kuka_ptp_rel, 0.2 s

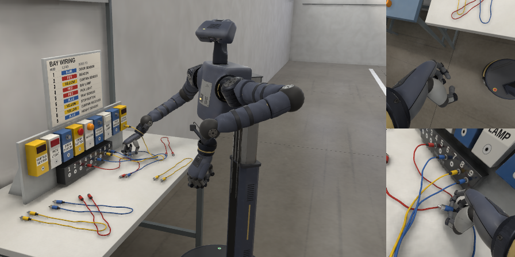R joints -18 61 -14 104 45 -28 34, 417 -372 8, 2 26 -97, 100 -6 0, 0, tips 18 38 105, 23 61 106, 7 44 69, -10 40 61, -21 40 55. L joints 58 105 -74 110 97 -66 17, 310 491 210, -50 -21 -84, -84 -12 53, 11, tips 17 -29 107, 18 -65 107, 7 -44 74, -10 -41 66, -21 -39 59. Torso joints 831. Base. Camera 797 1677 803, -33 -90 -29, -94 34 2

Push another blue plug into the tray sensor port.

R: PTP_REL {A1 -3.67, A2 1.70, A3 5.36, A4 4.93, A5 -1.90, A6 -3.91, A7 5.29}
R: SET_index({index_x 1.0, index_y -0.9, index_z -0.3})
R: SET_middle({middle_x 0.0, middle_y 0.1, middle_z -2.8})
R: SET_ring({ring_x 0.0, ring_y 0.1, ring_z -1.0})
R: SET_little({little_x -0.1, little_y 1.5, little_z -1.2})
L: PTP_REL {A1 0.00, A2 0.04, A3 0.00, A4 0.06, A5 -0.01, A6 0.01, A7 0.03}
L: GRIP(10.5)
